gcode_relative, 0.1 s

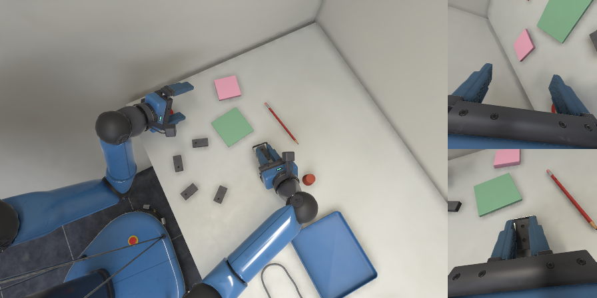R 703 198 34, 3 83 -56, 100 -4 0, 24. L 529 401 123, 77 29 -57, -47 -35 -81, 94. Camera 505 45 817, 11 26 -96, 92 -38 0

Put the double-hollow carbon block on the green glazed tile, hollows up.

T1 G91 G1 X-4.4 Y10.6 Z7.0 A0.0 B0.1 C-0.6 S18.2
T2 G91 G1 X-0.1 Y0.0 Z0.0
